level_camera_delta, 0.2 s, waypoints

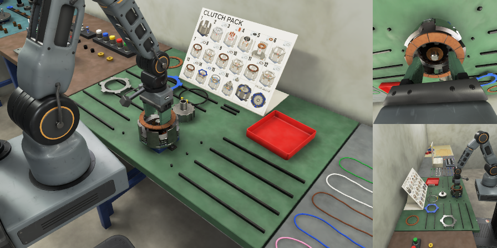R -94 600 804, 1 100 1, -74 0 68, 56. Base. Camera 703, 0 62 78, 100 1 0

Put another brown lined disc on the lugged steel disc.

R500507500500500500506 B500500500
